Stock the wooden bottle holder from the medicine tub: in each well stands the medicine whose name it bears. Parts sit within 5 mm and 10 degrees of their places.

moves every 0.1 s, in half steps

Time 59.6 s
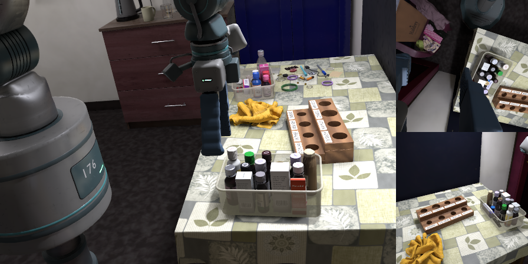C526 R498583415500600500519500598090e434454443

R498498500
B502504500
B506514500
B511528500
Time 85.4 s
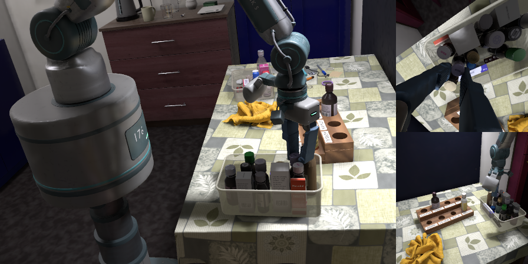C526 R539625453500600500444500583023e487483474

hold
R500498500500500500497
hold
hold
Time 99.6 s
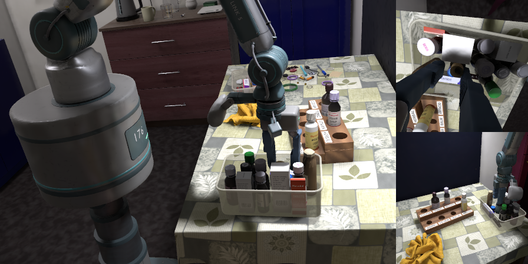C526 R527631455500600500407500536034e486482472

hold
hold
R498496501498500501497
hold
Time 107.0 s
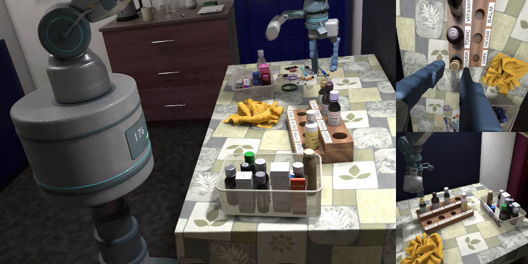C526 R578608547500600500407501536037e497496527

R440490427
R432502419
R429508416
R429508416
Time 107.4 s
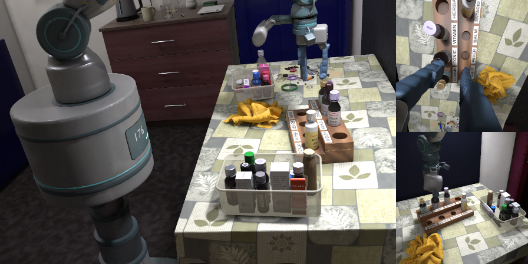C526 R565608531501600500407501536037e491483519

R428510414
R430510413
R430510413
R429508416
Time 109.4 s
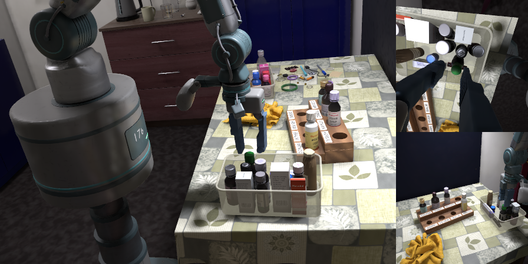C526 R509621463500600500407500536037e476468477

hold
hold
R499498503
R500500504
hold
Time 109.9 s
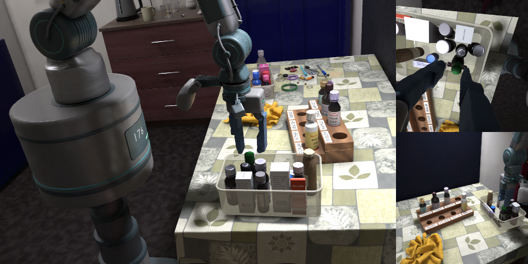C526 R509621464500600500407500536037e476468477

hold
R498496501
hold
R494502502
R493508503
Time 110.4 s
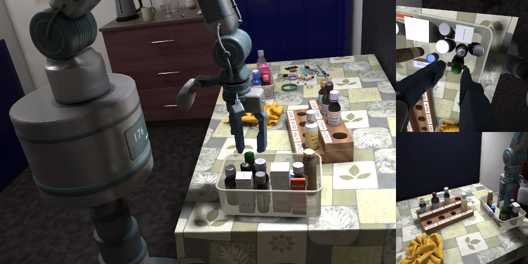C526 R509621464500600500407500536037e477468477

R494510502
R498512501
R502518499
R504524499
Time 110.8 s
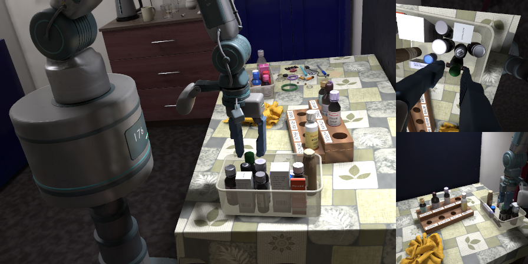C526 R509625464500600500407500536037e479471476

R502518499
R502508499
hold
hold
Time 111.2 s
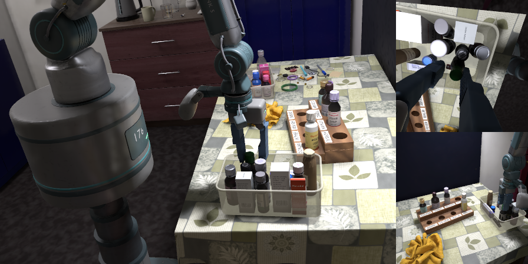C526 R510628464500600500407500536037e481473476

R498496501500500500485
hold
R498498501
hold
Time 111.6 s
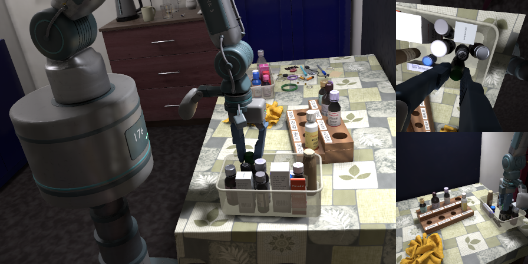C526 R510627463500600500407500536024e481473476

R499498503500500500497
hold
hold
hold
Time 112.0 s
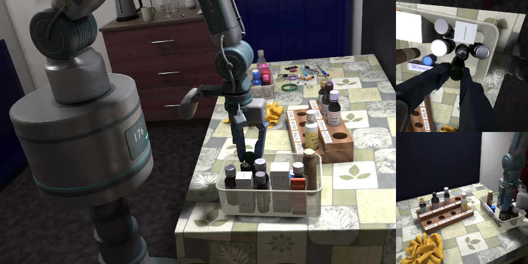C526 R510627464500600500407500536023e481473476

R498482501
R501460502
R508432505
R517412511500502500500
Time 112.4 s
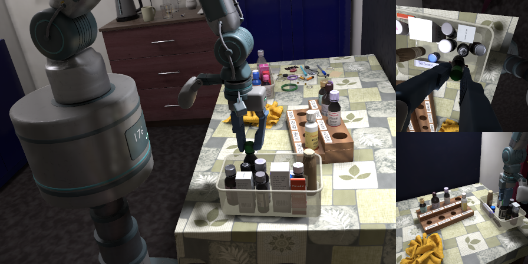C526 R511618464500600500407500536023e476468478

R532406517500504500500
R548412524500506500500
R567428533500508500500
R580442540502510499500
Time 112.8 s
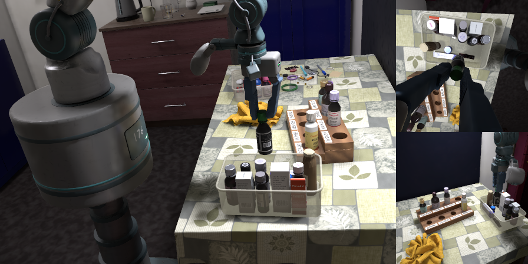C526 R523601470499600500409500541023e469459485

R589454544502510499500
R592460546499510498500
R593462546499510498500
R593462547501510497500
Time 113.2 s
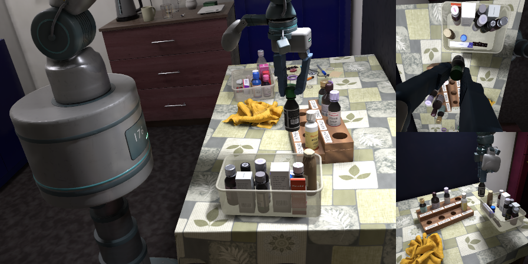C526 R543593479499600500412500548023e474462491

R594464545502512499500
R593468544502510499500
R587484541501510497500
R578506539501510497500
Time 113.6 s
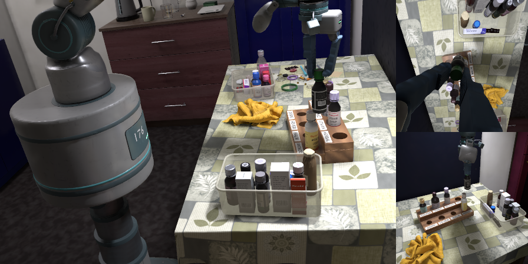C526 R562588488499600500416499555023e482470496

R567540533501508497500
R557568527501506497500
R544584521499504498500
R530580515499504498500
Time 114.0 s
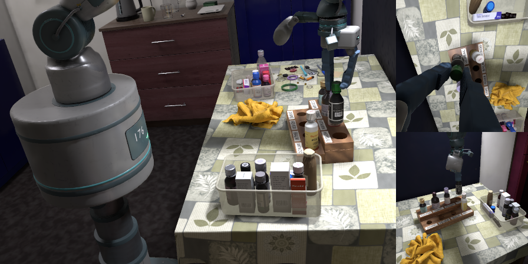C526 R574603493499600500419499558023e493484499

R516562508
R504538502
R499514498
hold
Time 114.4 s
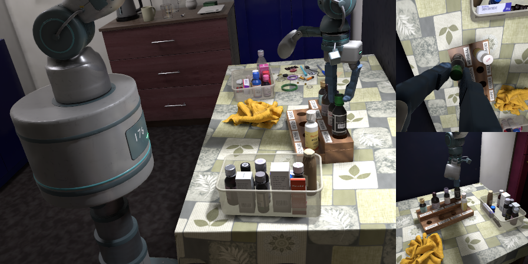C526 R576610494500600500419500559023e497491499

R497498500502500499500
R497498500
hold
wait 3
R496496498
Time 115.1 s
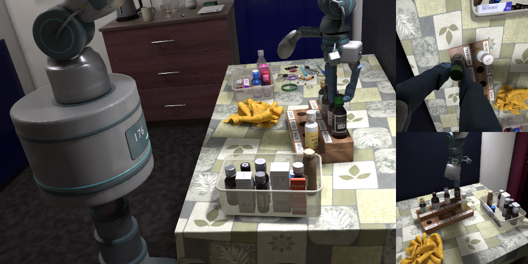C526 R576610494500600500419500559023e497491499

hold
hold
R499496498
hold
R499500498
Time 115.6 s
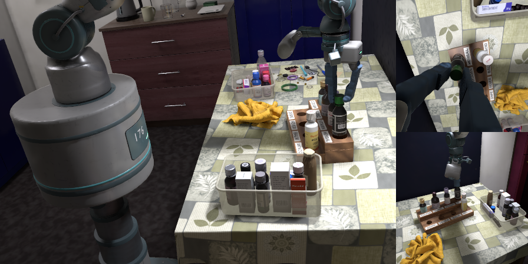C526 R576610494500600500419500559023e497491499

R499506498
R500516497
R499526498
R497528500
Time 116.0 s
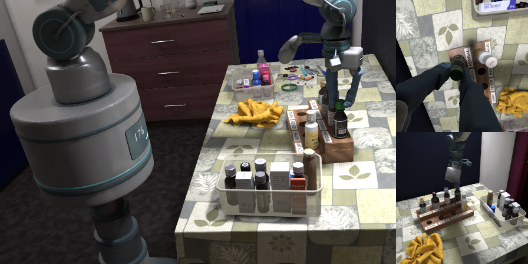C526 R576615494500600500419500559023e499493499

R497522500
R497512500
R497504500
hold
hold
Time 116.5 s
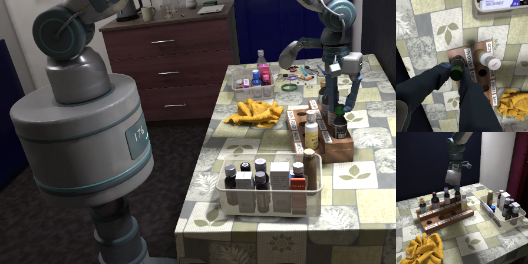C526 R576617494500600500419500559023e500495499

R497500500500500500518
hold
hold
R499496498
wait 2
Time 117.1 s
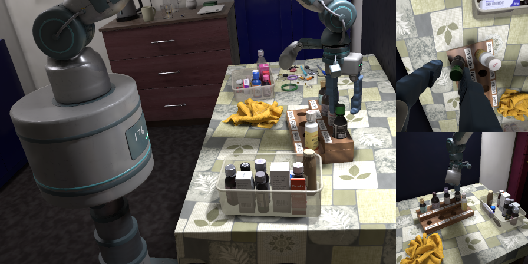C526 R576618494500600500419500559041e500495499

hold
R496480501
R493462500
R489440498
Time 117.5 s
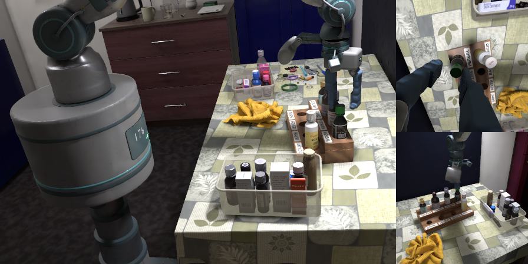C526 R575613494500600500419500559041e498493499

R484432492
R469444478500502500500
R450472462
R435498449500504500500
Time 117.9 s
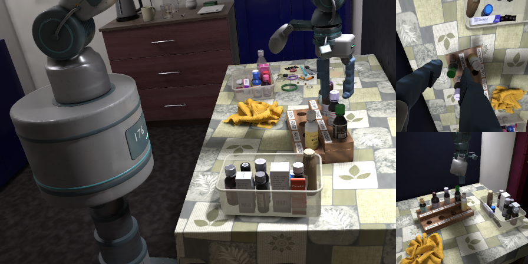C526 R568604488501600500420500560041e492483497

R425512443500504500500
R420520440500504500500
R418520439498504501500
R419522439500504503500
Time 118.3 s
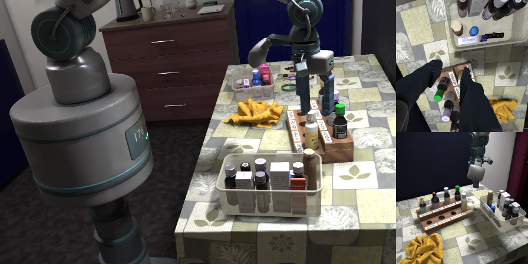C526 R551609476501600500422501562041e487476490

R420520438500504503500
R420522439500504500500
R421522441500504500500
R428524448498504501500
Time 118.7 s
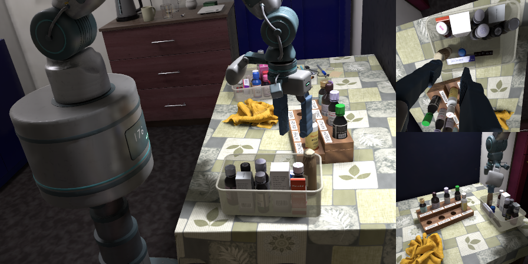C526 R535614463500600501424500564041e482472481

R440526456498504501500
R461522473
R478516487
R492508497
